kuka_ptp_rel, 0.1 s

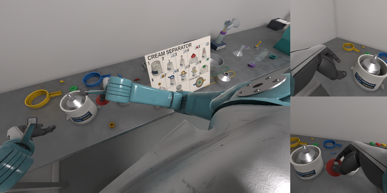R joints 34 22 -47 126 0 -98 97, 477 -91 172, 30 41 -86, 81 -59 0, 10, tips 15 30 124, 16 65 125, 6 45 63. L joints 53 44 -72 131 8 -92 132, 476 141 173, 43 -44 -79, -71 -70 0, 22, tips 15 -21 124, 15 -73 126, 6 -43 74. Torso joints 343. Base. Head -39 54. Camera 113 -46 589, 46 -37 -80, -62 -78 0

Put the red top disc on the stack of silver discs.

R: PTP_REL {A1 2.87, A2 -2.03, A3 0.54, A4 -3.12, A5 2.47, A6 1.52, A7 -2.47}
R: GRIP(0.0)
L: GRIP(21.9)
